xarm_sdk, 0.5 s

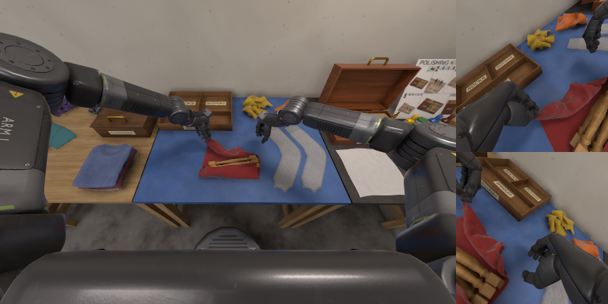R 520 -151 98, -17 11 -98, 95 27 -14, 32, tips 15 23 125, 21 70 126, 4 70 125, -12 70 122, -28 72 109. L 527 93 90, -21 -19 -96, -95 27 16, 0, tips 13 -42 125, 21 -51 126, 3 -47 125, -12 -47 122, -28 -49 110. Base. Head 0 54. Camera 68 -1 623, 57 0 -82, 0 -100 0
right.set_servo_cartesian([519.6, -151.2, 97.5, -171.9, -8.7, 104.3])
right.set_gripper_position(280)
right.move_thumb(15.2, 23.5, 124.6)
right.move_index(20.6, 70.1, 125.6)
right.move_middle(3.8, 70.0, 125.2)
right.move_ring(-12.3, 70.2, 122.0)
right.move_little(-27.7, 72.5, 109.0)
left.set_servo_cartesian([527.2, 92.8, 89.6, 170.7, -13.8, -103.4])
left.set_gripper_position(0)
left.move_thumb(13.2, -41.7, 124.7)
left.move_index(21.1, -50.9, 125.8)
left.move_middle(3.4, -47.4, 125.2)
left.move_ring(-12.3, -47.0, 122.0)
left.move_little(-28.1, -49.1, 109.6)
base.move(0.0, 0.0, 0.0)
head.move(0.0, 54.5)

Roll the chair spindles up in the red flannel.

right.set_servo_cartesian([521.4, -152.3, 96.8, -171.9, -8.7, 104.3])
right.set_gripper_position(277)
right.move_thumb(15.2, 22.8, 124.5)
right.move_index(20.6, 70.0, 125.6)
right.move_middle(3.7, 70.1, 125.2)
right.move_ring(-12.8, 70.6, 121.9)
right.move_little(-27.8, 71.9, 109.4)
left.set_servo_cartesian([546.5, 94.4, 77.0, 172.2, -11.7, -101.1])
left.set_gripper_position(5)
left.move_thumb(16.5, -60.3, 117.6)
left.move_index(19.7, -38.0, 120.9)
left.move_middle(4.1, -42.7, 123.2)
left.move_ring(-12.3, -47.5, 121.9)
left.move_little(-27.1, -49.8, 109.6)
base.move(-0.1, 0.0, 0.0)
